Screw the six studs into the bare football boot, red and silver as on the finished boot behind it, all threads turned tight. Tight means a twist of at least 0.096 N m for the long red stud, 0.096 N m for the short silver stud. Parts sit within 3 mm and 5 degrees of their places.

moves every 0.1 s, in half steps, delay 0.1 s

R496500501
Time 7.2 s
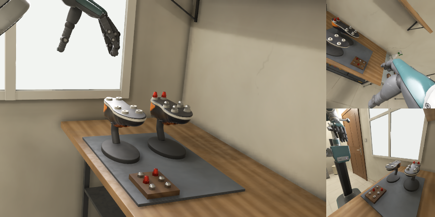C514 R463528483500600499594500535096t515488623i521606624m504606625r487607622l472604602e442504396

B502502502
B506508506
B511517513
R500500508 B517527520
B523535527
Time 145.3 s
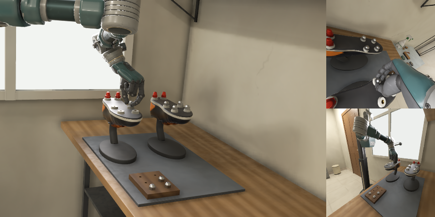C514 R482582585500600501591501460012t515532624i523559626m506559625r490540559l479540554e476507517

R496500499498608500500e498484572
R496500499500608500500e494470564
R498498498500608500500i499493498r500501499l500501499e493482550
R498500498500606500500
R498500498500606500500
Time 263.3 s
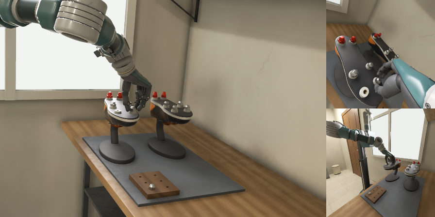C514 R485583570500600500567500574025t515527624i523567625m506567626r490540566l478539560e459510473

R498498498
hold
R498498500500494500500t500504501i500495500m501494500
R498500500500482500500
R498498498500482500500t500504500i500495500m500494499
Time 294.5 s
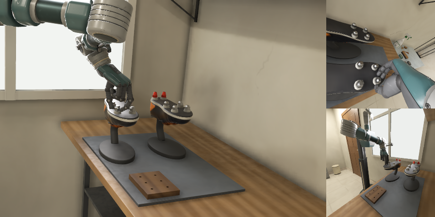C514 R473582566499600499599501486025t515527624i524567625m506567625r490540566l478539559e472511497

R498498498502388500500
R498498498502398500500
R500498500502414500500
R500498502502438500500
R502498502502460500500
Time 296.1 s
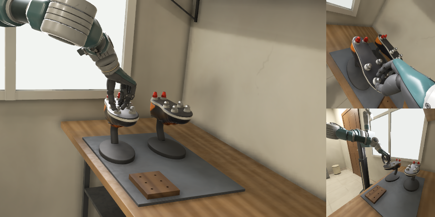C514 R473582566500600499565500576015t515532624i524562625m506562625r490540566l478539559e454512468

R496500501500532500500t501507498i499498499m500498499r500500498l501500499
R496500501498552500500t502512496i499495498m499496498r500500497l501500497
R498500500498572500500m499495497
R498500502500590500500t503512496i499492497m500493497r500500497l501500497
R498500500500602500500i498492498r500500497e558498599
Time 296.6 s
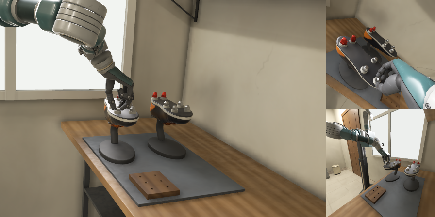C514 R473582566499600499588501547012t514535624i524561625m506561625r490540563l479539557e460512475

R498500500498608500500l500500498
R498498500498608500500r500500497l500500498
R498500500498608500500
R498500500498608500500m499496499r500501497l500501498e523512585
R498500498498608500500e517486578
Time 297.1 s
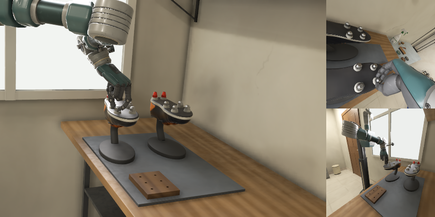C514 R473582566499600501585501448011t514534624i524561626m507560624r490540559l479539553e474513505

R498500498498608500500
R498500498498608500500t502513496r499501498l500501499
R497500496498608502500
R497500496500608502500
R497500496500608500500
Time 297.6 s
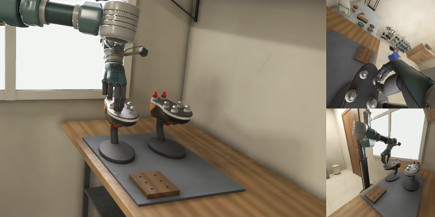C514 R473582566499600501515501401011t514534624i524560625m506559625r490542557l478541552e475514515

R497500496500608500500r500502499l500501499
R497500496500608500500e501454484
R495500497500608500500
R495498497502608500500
R495500497502608502500
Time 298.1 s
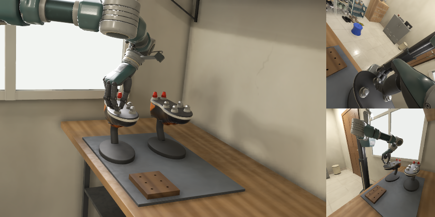C514 R473582566501600500427501432011t514533624i523560625m506559625r490543556l478542550e475510512

R495500497502608500500
R495500497502608500500
R495498497502608500500
R496498499502608500500
R496500499502608500500
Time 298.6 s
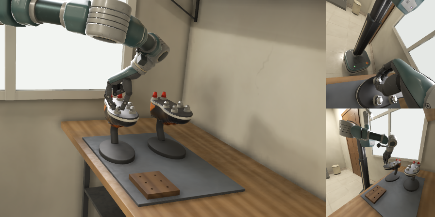C514 R473582566501600500402501522011t513533624i523559625m505559625r490543556l478542550e470512493

R496498499502608500500
R498498498502606500500
R496498499502594500500t505514496
R496498499502578498500
R496498501502554498500
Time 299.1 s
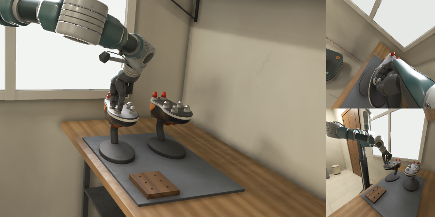C514 R473582566500600499460501592011t513534624i523560626m505560625r490543556l478542550e459511473

R496498501502534498500
R496498501502518498500
hold
hold
hold
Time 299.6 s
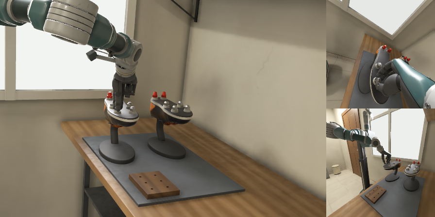C514 R473582566501600499489501599011t514534624i523561626m506560625r490543556l478542550e455511468

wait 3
R496496503
hold
hold
R496498501500498500500t503510497i499494498m500497499
R496498501500492500500t501503499i500498499m500499499
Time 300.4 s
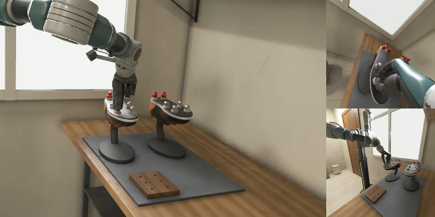C514 R473582566501600499488501599011t514534624i523560626m506560625r490543556l478542550e455511468

R496498501500480500500t500499500i500501500m500501500
R496498501500466500500t500499500i500501500m500502500
R496498501500442500500t500499500i500502500m500502500
R498500500500420500500t500498500i500502500m500503500
R498500500500402500500t500495500i500505500m500506500r500499501l500499501
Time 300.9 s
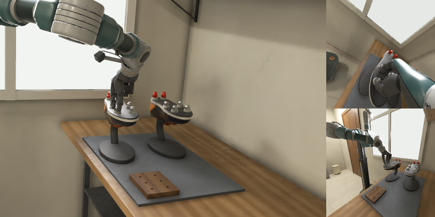C514 R473582566501600500456501590016t514531624i524563626m505562625r490543556l478542550e458511472

R498500500500390498500m500506500r500499502l501497503
R496498501500386498500t501497500m501503500r500498506l500499504e550492590
R496498501500384500500r500499504l501498504
R498496500500384498500r500499506l501499505
R498500498498384498500r500499505
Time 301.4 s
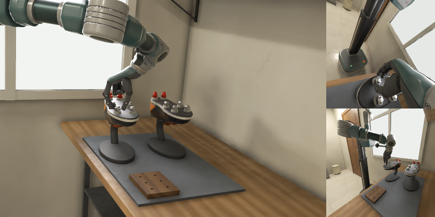C514 R473582566500600502401500512025t515527624i524567626m506567625r490541561l478539555e470511492

R498500498498386498500l500501503e522494581
R498500498498386498500l500500502
R498500498500384498500r500500501
R498500498500384498500e507490548
R500500500499384496500
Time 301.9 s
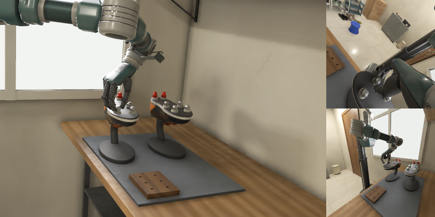C514 R473582566499600502439501421026t515527624i524567626m506567625r490540566l478539559e475511511

R500500500499386496500e501468528
R498500500500386498500
R498498500500386500500
R496498499500386500500e496486478
R496498499500386498500
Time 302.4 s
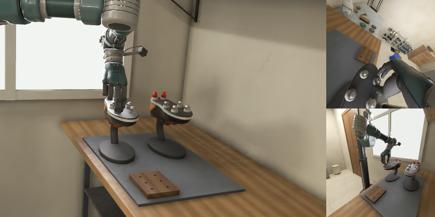C514 R473582566499600501537501407026t515527624i524567626m506567625r490540566l478539559e475505516

R496498501500386498500
R498498502500386500500
R496500501500386500500
R496500501500384500500e462528375
R496498501502384500500
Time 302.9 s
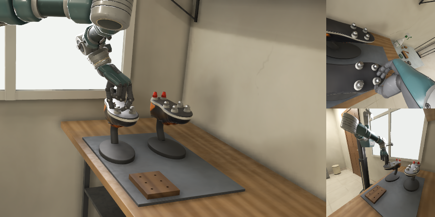C514 R473582566498600499599502485026t515527624i524567626m506567625r490540566l478539559e472503500

R498498498502388498500
R498498498502400498500
R500498500502414500500
R502498502504436499500
R502498502504458499500
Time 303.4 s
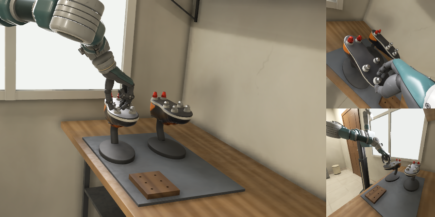C514 R473582566500600498573501568026t515527624i524567626m506567625r490540566l478539559e458510472

R500498500502480500500
hold
hold
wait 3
R496502499
hold
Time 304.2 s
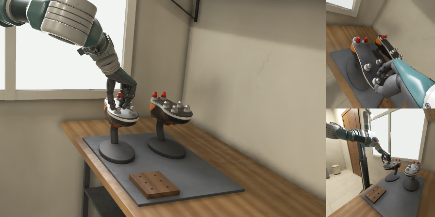C514 R473582566500600499563500577026t515527624i524567626m506567625r490540566l478539559e454511468

hold
hold
Rt500505500i500494500m500496501
hold
Rt500505500i500494500m500495500
R496498501498502500500t500504500i500493500m500494500
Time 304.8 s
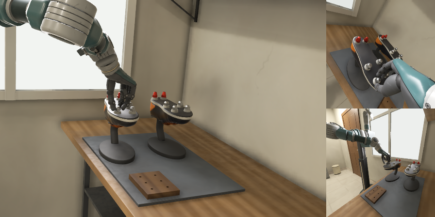C514 R473582566500600499564500577017t515531624i524563626m506564626r490540566l478539559e454511468

R496498499498506500500t500504500i500498499m500494499
R496500499500510500500t500501500i499497499m500498499
R496500499500520500500t501506498i499495498m500497498r500500499
R496500499500532500500t501510497i499492498m499495498r500500497l501501498
R496500499500552500500t502511496i499491497m499494497
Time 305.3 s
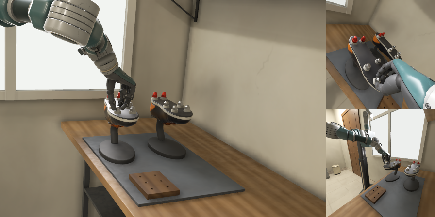C514 R473582566500600499572501570013t515533624i524561626m507562626r490540565l479539559e456511469

R496500501500572500500i498491497m500494497r500500497l501501497
R496500501498590500500t503511497r500500497
R498500500498602500500l500500498
R498500500498606500500i498491497r500500497l500500498
R498500500500608500500
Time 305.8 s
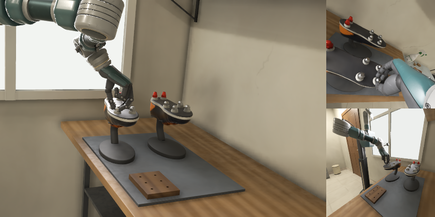C514 R473582566499600500600501503011t514534624i524560626m507560625r490540561l479540555e467509486

R498500498498608500500r500501497l500501498
R498500498498608500500e523508585
R498500498498608500500t503512496m499497499r500501498l500501498
R498500498498608500500
R497500496498608500500r500501498l500501498
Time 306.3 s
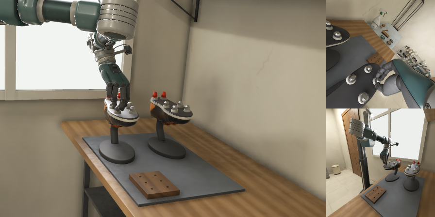C514 R473582566499600501559501419011t514533624i524560626m506559624r490541558l478541552e475510510

R497500496500608500500
R497498496500608500500
R497498496500608500500
R497500496500608500500
R497500496500608500500
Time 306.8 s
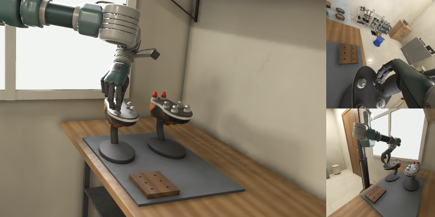C514 R473582566500600501467500406011t514533624i524559625m506558624r490542556l478542551e475515514

R497500496502608500500
R497500496502608500500e496452460
R495500497502608500500
R498498498500608500500t505514496i498494498m501500500r499501500
R497500496502608500500
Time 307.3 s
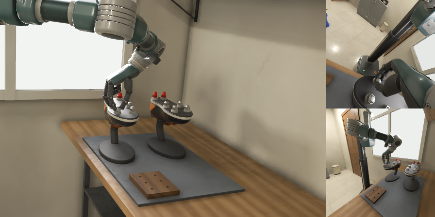C514 R473582566501600500403501474011t513532624i524558625m506558624r490542556l478542551e474510505

R497500496502608500500
R497500496502608500500
R497500496502608500500
R495500497502608498500
R495498497502606498500
